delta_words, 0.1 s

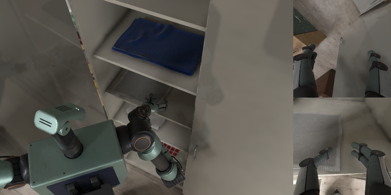R -10 1318 863, 45 56 70, 87 -11 -47, 46, tips 0 -32 145, 12 31 146, -12 31 146. L -698 1096 570, 0 100 0, 96 0 29, 126, tips 0 75 145, 12 -74 147, -12 -74 147. Camera 1691, -5 83 56, 100 6 0

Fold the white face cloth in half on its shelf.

R down 1 away 2 tipaway 0 open 1t500500500i500500500m500500500 L left 1 away 2
